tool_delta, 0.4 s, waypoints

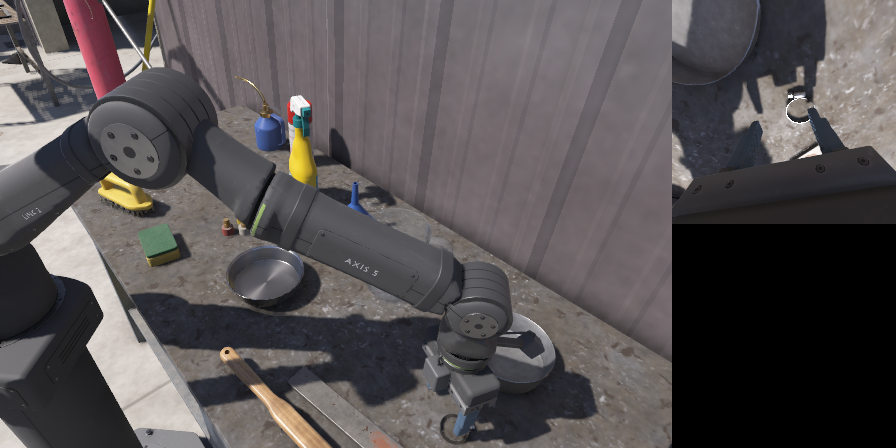R 163 616 355, 0 100 1, 34 1 -94, 66. Camera 650, 0 62 78, 100 0 0

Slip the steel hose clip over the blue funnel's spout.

R500516501500500501500
